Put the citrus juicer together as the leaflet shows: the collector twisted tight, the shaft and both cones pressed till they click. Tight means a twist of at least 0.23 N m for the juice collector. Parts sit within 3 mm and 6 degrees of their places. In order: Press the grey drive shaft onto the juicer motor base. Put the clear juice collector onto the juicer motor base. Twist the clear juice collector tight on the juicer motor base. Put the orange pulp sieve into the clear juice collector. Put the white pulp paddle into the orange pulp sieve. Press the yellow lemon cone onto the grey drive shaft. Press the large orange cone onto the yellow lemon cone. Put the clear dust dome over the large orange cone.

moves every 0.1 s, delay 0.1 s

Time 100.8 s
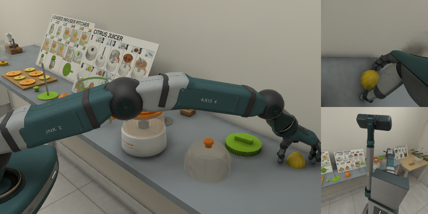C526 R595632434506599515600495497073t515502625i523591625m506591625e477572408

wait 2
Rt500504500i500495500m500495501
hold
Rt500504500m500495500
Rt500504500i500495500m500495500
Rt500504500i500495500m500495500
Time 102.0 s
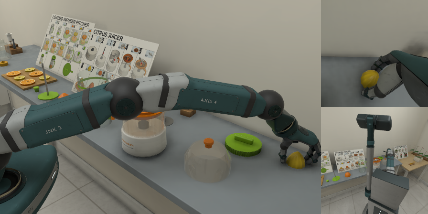C526 R595632434506599515600495497051t515512625i523578625m506578625e477572408

Rt500504500i500495500m500495500
Rt500504500i500495500m500495500
Rt499500500i500495500m500499500
Rt500504499i500499499m500498499
Rt500511498i500497499m500496498
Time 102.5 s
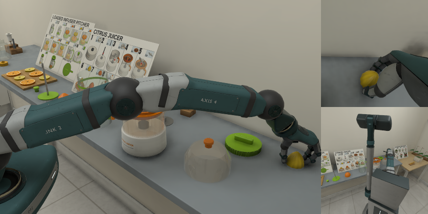C526 R595632434506599515600495497045t515513625i524572626m506573626e477572408

Rt501517498i500495499m500493498
Rt501517498i499493499
R500495500i499491499m500491498
R498488500t501516497
R492482501m500490497
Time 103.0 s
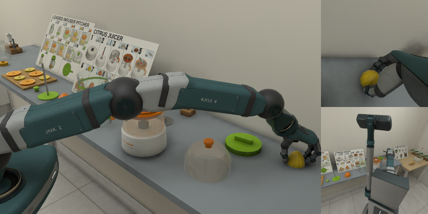C526 R595630434506599515600495497041t515516624i524572626m506573625e476570408

R483478504500499500500i499491498
R471476507500498500500
R461475509500497500500
R454474509500497501500
R451474510500497501500
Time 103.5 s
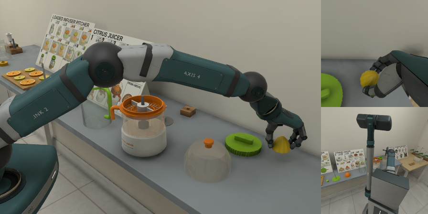C526 R579617437506599516600494501041t515516624i524572625m506572625e463546408

R450475512500497501500
R449475512500496501500
R450476512500496501500
R450476512500496501500
R450476512500496502500
